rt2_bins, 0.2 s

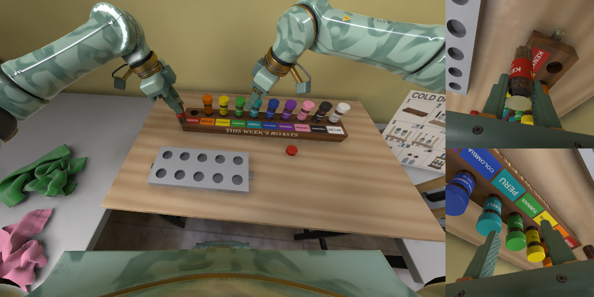R 548 -100 148, 18 24 -95, -82 58 -1, 54. L 537 139 136, 3 -34 -94, 100 8 0, 29. Base. Head 0 56. Camera 162 0 451, 56 0 -83, 0 -100 0

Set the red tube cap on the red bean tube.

0 109 99 117 130 127 128 130 149 120 129 128 128 128 209 128 128 128 128 128
